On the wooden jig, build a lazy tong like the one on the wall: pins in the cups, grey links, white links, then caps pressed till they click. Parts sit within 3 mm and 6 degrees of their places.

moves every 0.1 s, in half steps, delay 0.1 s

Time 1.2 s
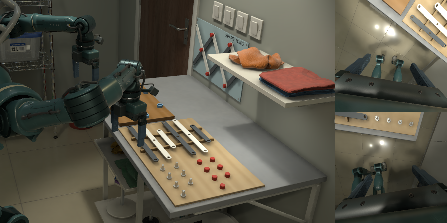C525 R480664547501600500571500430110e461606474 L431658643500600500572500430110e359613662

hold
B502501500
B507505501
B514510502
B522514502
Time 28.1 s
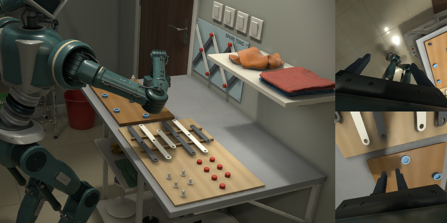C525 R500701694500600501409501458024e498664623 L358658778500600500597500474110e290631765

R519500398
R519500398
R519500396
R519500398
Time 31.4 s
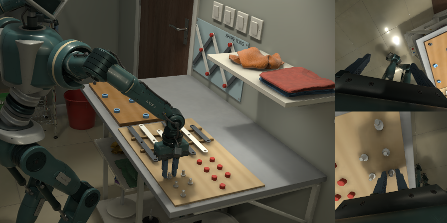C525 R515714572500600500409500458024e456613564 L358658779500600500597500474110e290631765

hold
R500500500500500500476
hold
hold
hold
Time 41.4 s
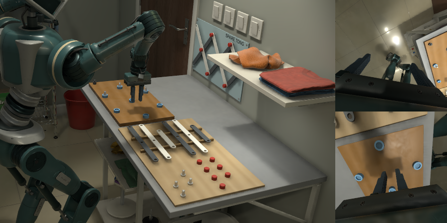C525 R480701702500600501410500457024e490600645 L358658779500600500597500474110e290631765

R569500420e527552383
R565500419e516562383
R563500419e506574382
R562500416e494584383
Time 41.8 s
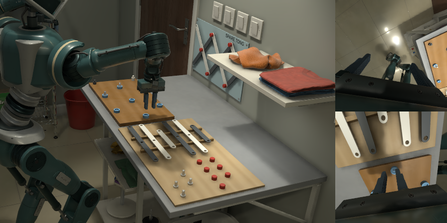C525 R496701684500600501410500457024e497612619 L358658779500600500597500474110e290631765

R558500415e481584392
R555500410e469582398
R551500410e464574411
R546502406
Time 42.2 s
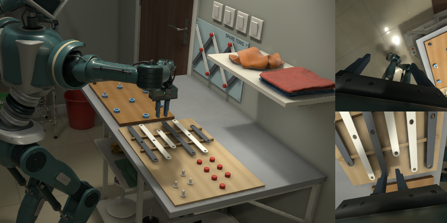C525 R509701664500600500409500458024e493631594 L358658779500600500597500474110e290631765

R542500403
R538498402
R533500401e447538446
R527500399e444538451
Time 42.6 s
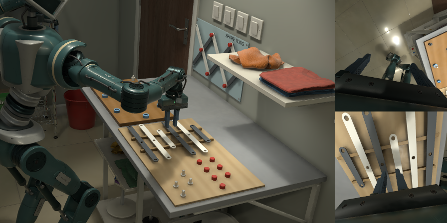C525 R518701642500600500409500458024e482644578 L358658778500600500597500474110e290631765

R519500396e441536455
R517500397500500498500e442532461
R517500399e446526468
R517500397e454522476
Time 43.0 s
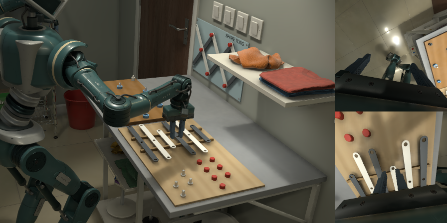C525 R522701618501600500409501458024e469652567 L358658779500600500597500474110e290631765

R515502397e458516479
R515502397e463512483
R515500397e470506487
R516506401e476504490
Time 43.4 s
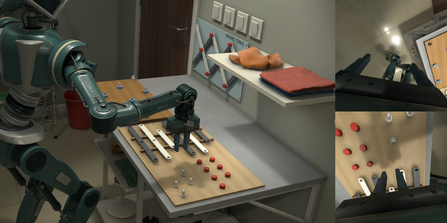C525 R526701595500600500409500458024e459656562 L358658779500600500597500474110e290631765

R514516409498500500500e483504494
R508526440
R505530472
R502520492
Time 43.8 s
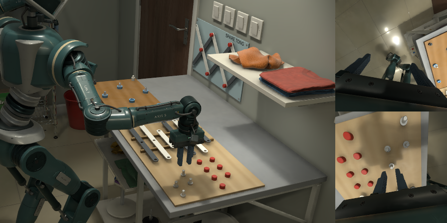C525 R528705579500600500409500458024e455657561 L358658778500600500597500474110e290631765

hold
hold
hold
hold
R498514500
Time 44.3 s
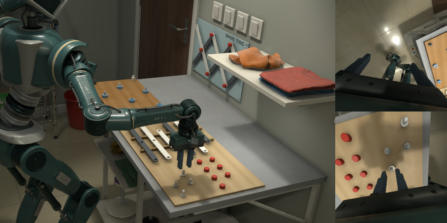C525 R528707578500600500409500458024e455657561 L358658779500600500597500474110e290631765

R498528500
R499532498500502500500
R500526500
R500514500
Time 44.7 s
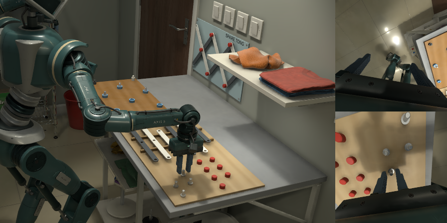C525 R528713578500600499409500459024e454658560 L358658779500600500597500474110e290631765

hold
hold
R500500500500500500476
hold
hold
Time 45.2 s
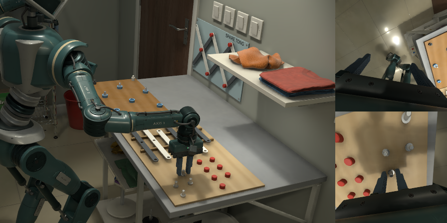C525 R528714578500600499409500459023e454658561 L358658779500600500597500474110e290631765

hold
hold
hold
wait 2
R500472502
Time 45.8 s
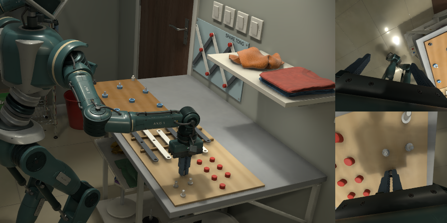C525 R528714578500600499409500459008e454658561 L358658779500600500597500474110e290631765

R498446508e504498501
R493438535
R486444565 L500500500
R481464588
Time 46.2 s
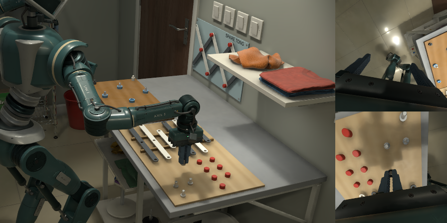C525 R527703583501600500409500459008e455657561 L358658778500600500597500474110e290631765

R478486598
R477496601e528498513
R477500601e533498516
R477500603e539488518
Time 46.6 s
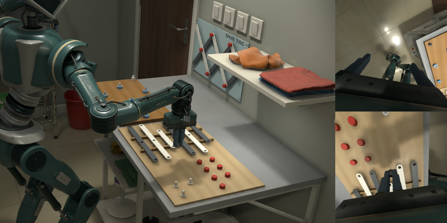C525 R522700605501600499409500459008e459656562 L358658778500600500597500474110e290631765

R475500603e542484521
R474500599
R473500601
R472502598
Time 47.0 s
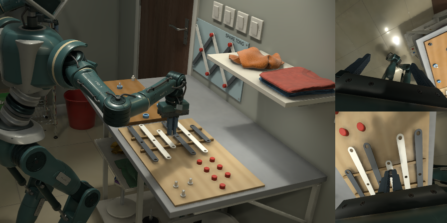C525 R516699628501600499409500459008e469652567 L358658778500600500597500474110e290631765

R471500600
R469500600
R468500597501500502500
R468500597
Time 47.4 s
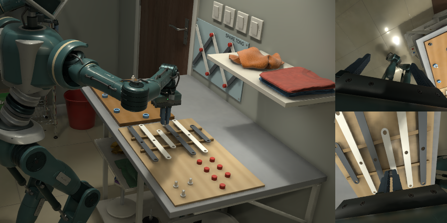C525 R509700650501600499409500458008e482643578 L358658778500600500597500474110e290631765

R468500595
R464500596
R462498596
R460498595
